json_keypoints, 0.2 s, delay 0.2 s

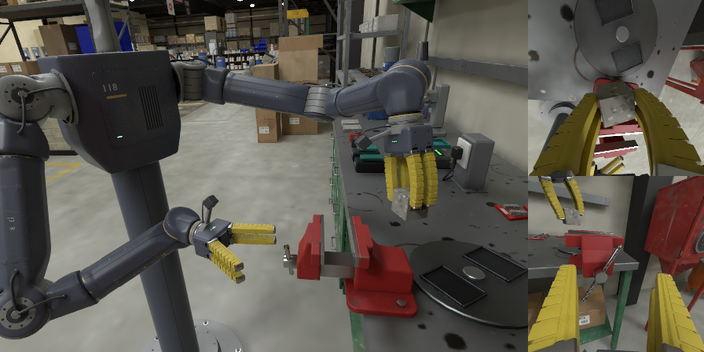R 547 -13 73, 98 19 0, 19 -98 0, 110. L 770 217 166, 23 -20 -95, 75 -58 31, 52. Camera 914 -387 480, -62 68 -40, 75 65 -6
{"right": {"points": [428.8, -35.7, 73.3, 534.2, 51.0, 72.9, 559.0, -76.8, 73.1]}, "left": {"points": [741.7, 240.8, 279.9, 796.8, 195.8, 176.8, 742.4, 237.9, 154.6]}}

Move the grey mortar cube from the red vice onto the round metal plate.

{"right": {"points": [429.0, -36.1, 73.1, 534.4, 50.7, 72.7, 559.3, -77.1, 72.9]}, "left": {"points": [799.3, 294.5, 233.1, 851.4, 268.9, 124.9, 806.9, 290.6, 110.7]}}
